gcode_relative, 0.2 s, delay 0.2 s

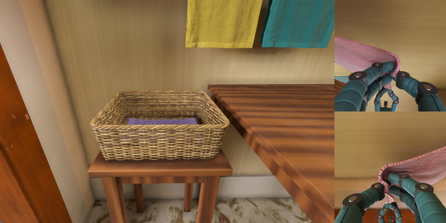R 661 -11 1439, 76 65 2, 4 -2 -100, 0, tips 0 -7 145, 12 5 147, -12 5 147. L 653 186 1444, 77 -64 1, -1 0 100, 0, tips 0 7 145, 12 -3 148, -12 -3 147. Base. Head 0 24. Camera 190 0 956, 91 0 -41, 0 -100 0

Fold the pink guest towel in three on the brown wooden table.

T1 G91 G1 X-4.2 Y-1.4 Z16.4 A0.4 B-0.8 C0.1 S0.0
T2 G91 G1 X-3.9 Y-1.2 Z17.3 A0.0 B-1.2 C0.0 S0.0
